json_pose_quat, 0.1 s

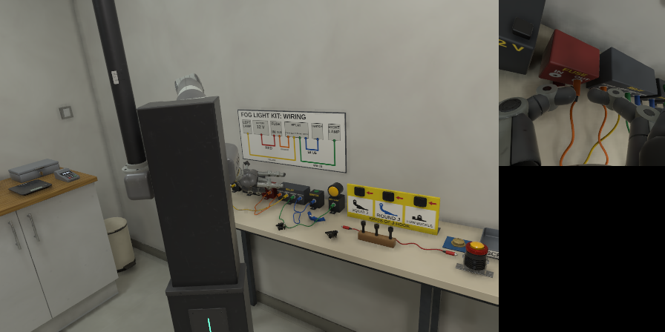R 648 -167 59, 39 -68 -62, -47 -73 50, 15, tips 0 -20 158, 30 122 158, 0 18 160, -30 121 160. Base. Camera -985 -242 733, 95 9 -31, 6 -99 -10
{"arm": {"position": [0.648, -0.167, 0.059], "rotation": [0.332, 0.887, -0.159, 0.278], "gripper": 0.015, "thumb": [0.000, -0.020, 0.158], "index": [0.030, 0.122, 0.158], "middle": [0.000, 0.018, 0.160], "ring": [-0.030, 0.121, 0.160]}, "base": [0.000, 0.000, 0.000]}

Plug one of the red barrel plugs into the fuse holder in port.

{"arm": {"position": [0.630, -0.170, 0.074], "rotation": [0.290, 0.894, -0.154, 0.305], "index": [0.030, 0.124, 0.157], "ring": [-0.030, 0.125, 0.157]}}
